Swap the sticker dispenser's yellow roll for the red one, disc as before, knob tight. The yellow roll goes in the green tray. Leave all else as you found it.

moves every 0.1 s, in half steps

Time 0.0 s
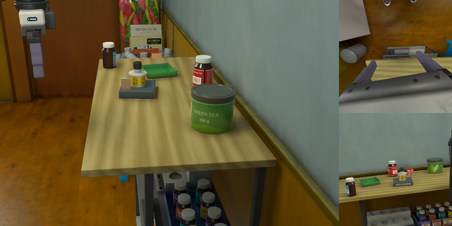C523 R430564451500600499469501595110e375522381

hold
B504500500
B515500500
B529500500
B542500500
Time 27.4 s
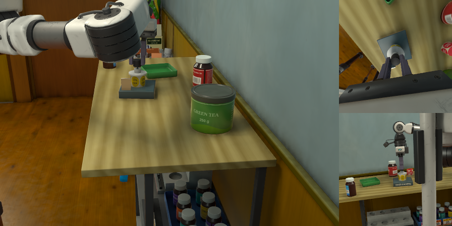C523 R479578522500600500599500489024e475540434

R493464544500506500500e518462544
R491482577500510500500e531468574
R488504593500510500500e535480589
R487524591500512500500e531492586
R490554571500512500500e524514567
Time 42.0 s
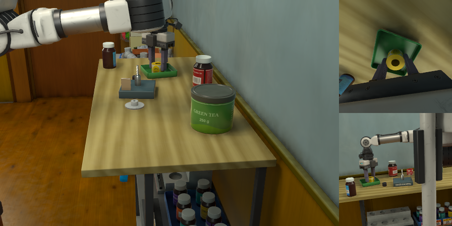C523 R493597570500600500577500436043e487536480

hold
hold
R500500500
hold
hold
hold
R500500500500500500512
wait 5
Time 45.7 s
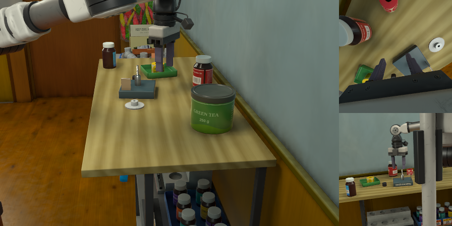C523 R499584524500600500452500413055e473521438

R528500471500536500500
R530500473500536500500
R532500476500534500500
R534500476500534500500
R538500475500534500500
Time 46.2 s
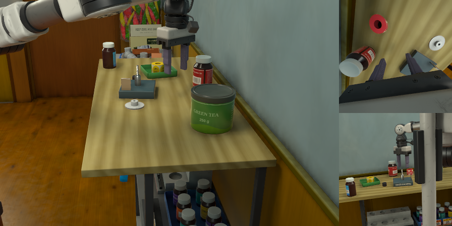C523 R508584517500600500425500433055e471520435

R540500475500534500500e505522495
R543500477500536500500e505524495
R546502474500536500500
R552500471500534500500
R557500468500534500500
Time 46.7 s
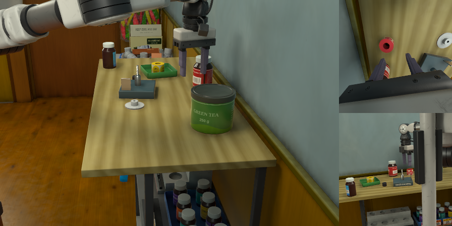C523 R521584509500600501408500462055e472524434

R548512472498524500500
R533524480498510500500
R518520489
R508508497e500498500
hold
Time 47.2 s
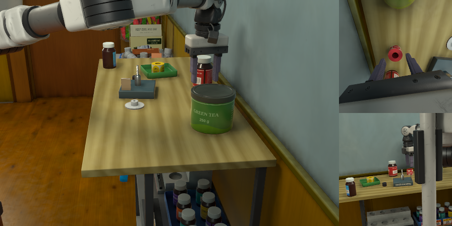C523 R528587506500600500405500469055e473526434

hold
hold
hold
R500524500500500500506
R500548498
R500554500
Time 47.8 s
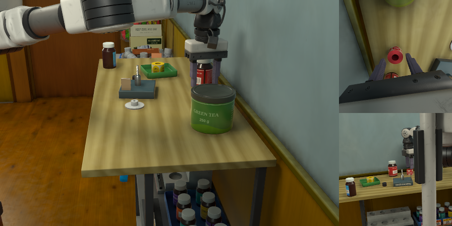C523 R528592506500600500405500469055e473529434

R502540500e502514498
R500522500
hold
hold
R500500500
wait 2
R500500500500500500477
hold
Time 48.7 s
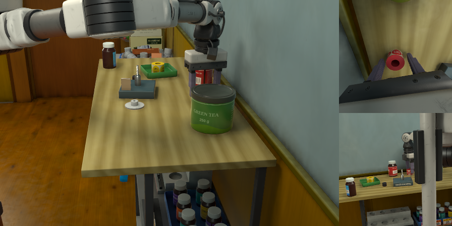C523 R528598506500600500405500469061e474531434

hold
hold
hold
hold
R500488500500500500494
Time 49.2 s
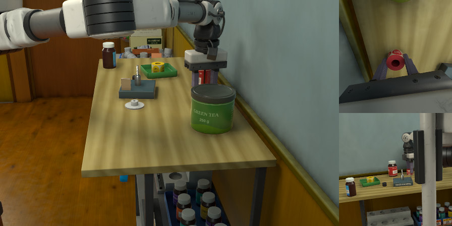C523 R528598506500600500405500469043e474531434

R500464500
R498446500500490500500
R494440501500476500500
R490444504500468500500e492474499
R485452505500464500500e492476499
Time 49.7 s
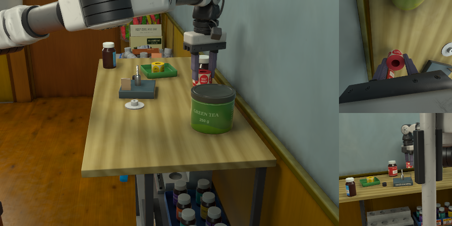C523 R526584506500600500412500452043e473526434

R481460505500464500500e493484497
R481466507500464500500e495490497
R479472508500464500500e495492497
R475476508500464500500e495494497
R475478508500466500500e495496495
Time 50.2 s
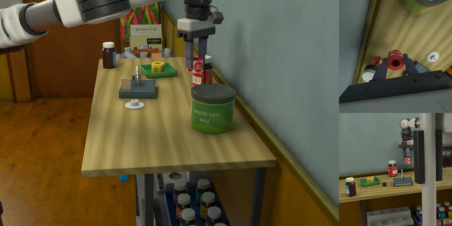C523 R520576508500600500434500425043e471523433

R475480508500466500500e495496495
R473486509500464502500e495498493
R471488509500464502500e497500494
R471490509500466500500e497502494
R471492509500466500500e497500496
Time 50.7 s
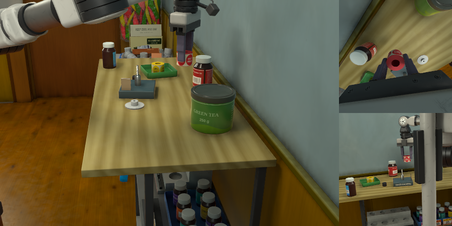C523 R512572510500600500462500408043e470522432

R471494509500464500500
R471496509500464500500
R471498511500466500500
R471500511500464502500
R471500509500464502500e500504498
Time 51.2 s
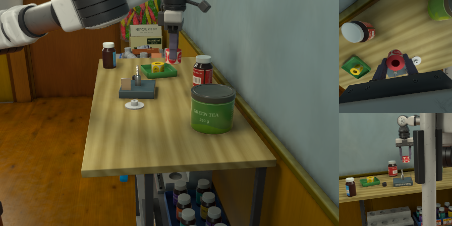C523 R505571513500600500495500400043e470524431

R469498509500466500500
R469498509500466500500
R471500509500464500500
R469500511500464500500e502506500
R467500512500464500500e502504500
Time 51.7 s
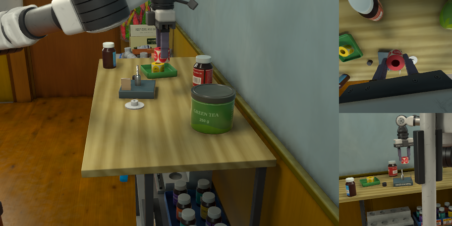C523 R496571516500600500528500404043e470526431

R467500510500464500500e502506500
R467500510500466500500e504510501
R466500512500466500500e505508503
R464500512500464502500e505506503
R462500513500464502500e505504505
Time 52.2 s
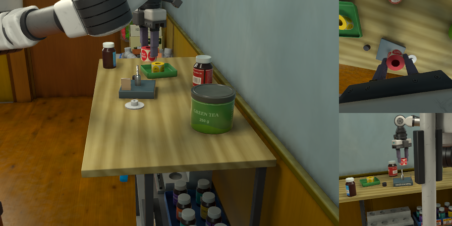C523 R488571519500600500556500417043e471528431

R458498513500464500500
R460506513500468500500
R467520510500472500500
R479522508500480500500
R490512504
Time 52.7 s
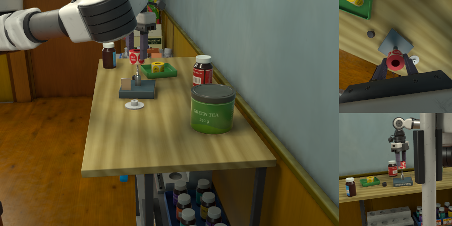C523 R478575522500600500577500436043e473531433

R498502500500498502500
hold
R502500500500500500500
R502510500
R502528502
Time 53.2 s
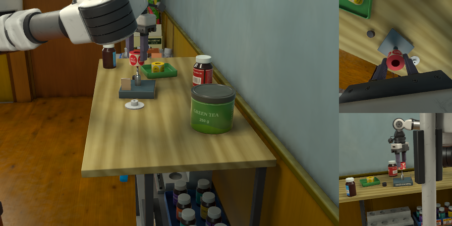C523 R479577522500600500577500437043e474532433

R502544502e502516498
R502552502e501518496
R500550500
R500544500
R500536500
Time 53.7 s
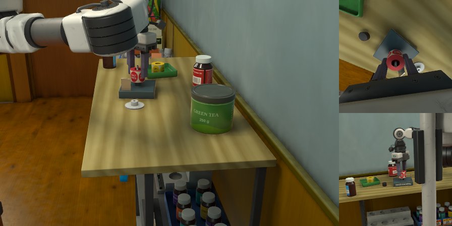C523 R479589522500600500577500437043e474538432

R500526500
R500516500
hold
hold
R500500500
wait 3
R500500500500500500513
hold
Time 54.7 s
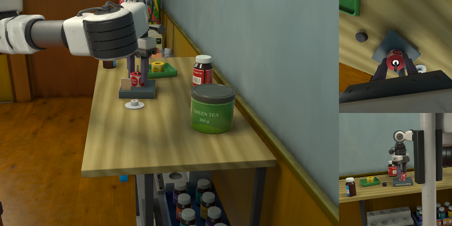C523 R479592522500600500577500437043e474540432

hold
hold
hold
hold
R500492500
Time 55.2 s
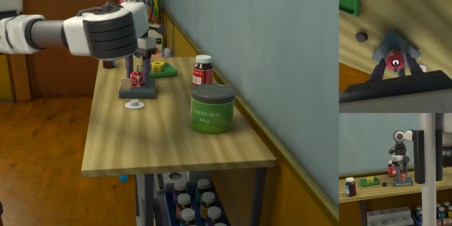C523 R479592522500600500577500437056e475540432

R500472500
R501448496
R500424490e491464495
R499424470e478462475
R497454436e460490444
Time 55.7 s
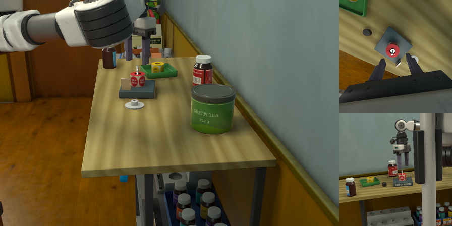C523 R479576517500600500577500437056e472533430

R499490409500500500500e442514419
R497514401e433530414
R497534413e437540428
R499562435e448550442
R501576457e463548464
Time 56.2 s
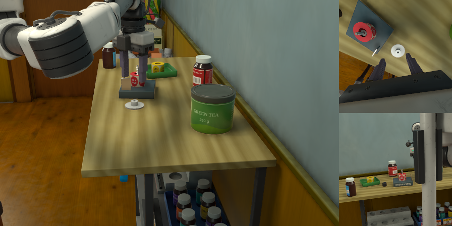C523 R478586495500600500577500437056e456542410

R499564480e481538481
R499544494e493522493
hold
R500504500
R500500500
hold
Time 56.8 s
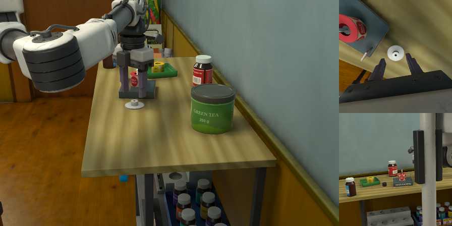C523 R478593493500600500577500437056e453548408

hold
R500516500500500500481
R502530500
R502534500
R500528500
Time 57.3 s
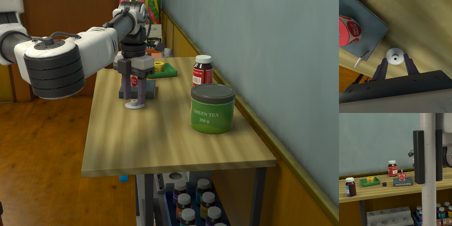C523 R478599493500600500577500437038e453551408

R498516500
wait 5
R500500500500500500476
hold
hold
hold
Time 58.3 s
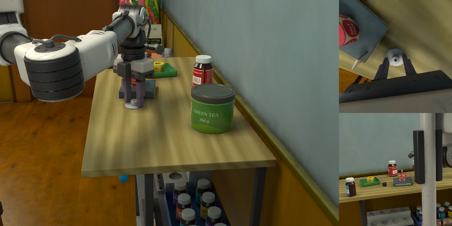C523 R478600493500600500577500437037e453552408

hold
hold
hold
hold
R500488500500500500490
R500466502500498500500
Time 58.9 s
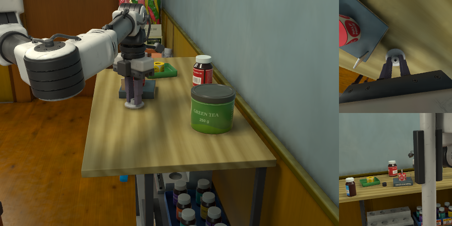C523 R478598493500600500577500437019e453551408

R501440504500494500500
R501420508500490500500e512456510
R502410522500486500500e524444524
R501414540500484500500e537446536
R499434563500482500500e552454556
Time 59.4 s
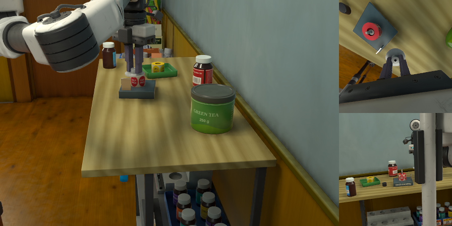C523 R478577500500600500584500446019e458540413

R500462583500482500500e563466570
R499486591500484500500e564478580
R501502587500486500500e556486578
R501512567e538492556
R500522535502496500500
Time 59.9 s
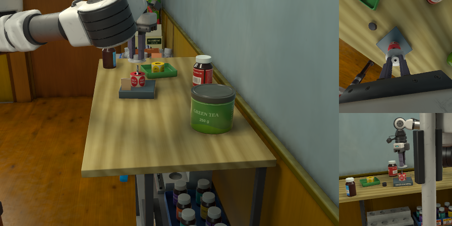C523 R478576521500600499590500457019e473533432

R500520512
R500512502
hold
hold
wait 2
R500502498
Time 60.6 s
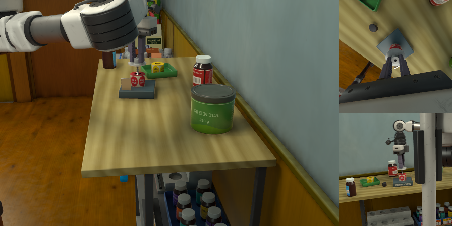C523 R478578521500600500590500457019e474535433

R500504498
R500508498
R500510500
R500512500
R500512500
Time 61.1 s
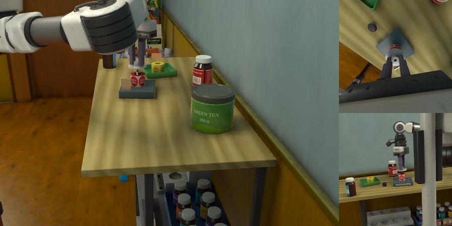C523 R478580521500600500590500457019e474537432

R500512500
R500512500
R500510500
R500510500
R500512500
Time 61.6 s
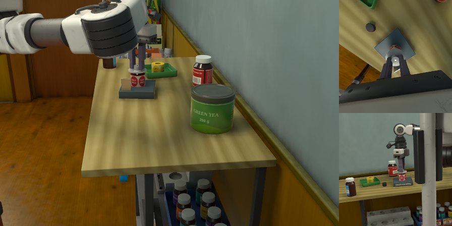C523 R478583521500600500590500457019e474538432

R500512500
R500512500
R500510500
R500510500e500500502
R500510500e498494500
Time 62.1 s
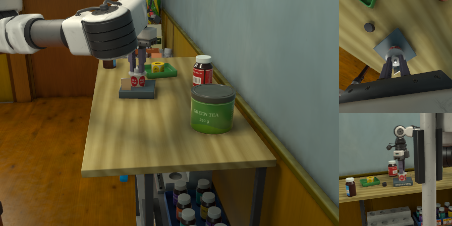C523 R478585521500600500590500457019e474539432

hold
R500500500
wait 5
R500500500500500500520
hold
hold
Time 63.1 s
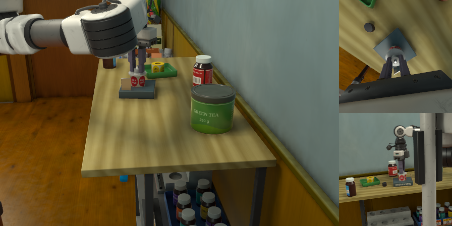C523 R478585521500600500590500457019e474539432

hold
hold
hold
R500488500
R500464500
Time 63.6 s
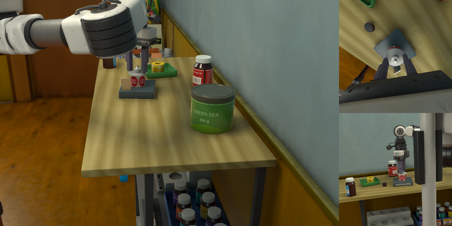C523 R478584521500600500590500457039e474538432

R497452521500496500500
R493458554498492500500
R490478583498488500500
R486500596500486500500e538484595
R487528589500484500500
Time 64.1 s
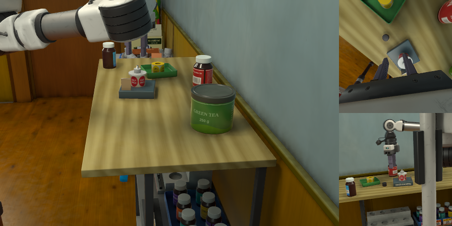C523 R476577537500600500594500465039e481533449

R490558571500486500500
R494572546502490500500
R497562521502494500500e508530513
R499540506e503516504
R500518502
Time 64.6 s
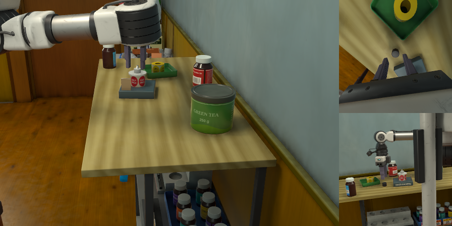C523 R475591548500600500596500473039e486539459

R500504500
hold
hold
hold
R500522500
R500542500
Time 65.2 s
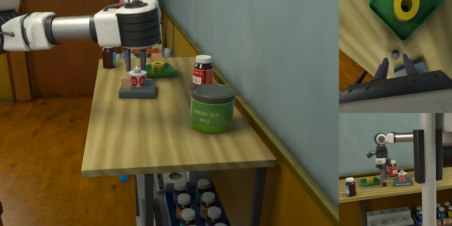C523 R475595548500600500596500473039e486541459

R500544500
R502534500
R500520500
R500506500
hold
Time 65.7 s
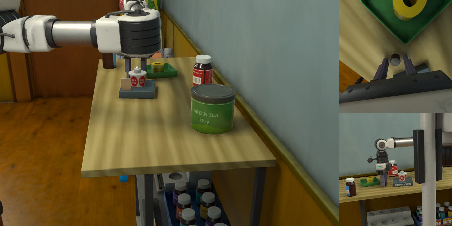C523 R475601548500600500596500473039e486545459

hold
R500500500500500500461
hold
hold
hold
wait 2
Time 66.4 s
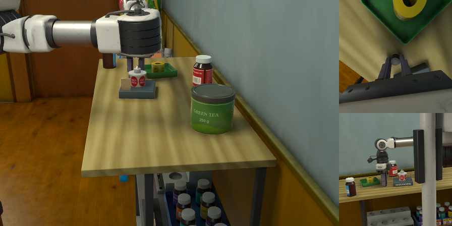C523 R475601548500600500596500473024e486545459

R500496500
R500478500500498500500e498480502
R500456498
R501430494500496500500
R504414487500492500500
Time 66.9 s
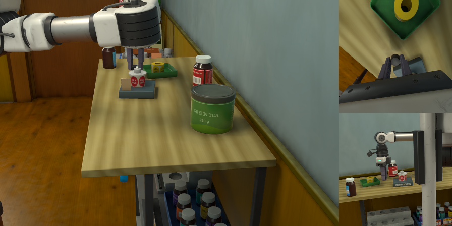C523 R475589547500600500597500475024e485540458

R505412471500490500500e488456476
R506422452500490500500
R509448432500490500500
R512476415498490500500e472506422
R512494413498492500500e468514418
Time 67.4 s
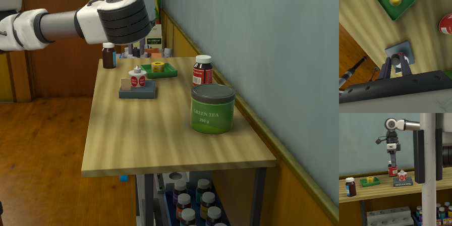C523 R478574530501600500599500484024e480534444

R510506425500494500500e468518428
R506518452500496500500e478520455
R503522479e490516479
R501516496498498500500e499508496
hold
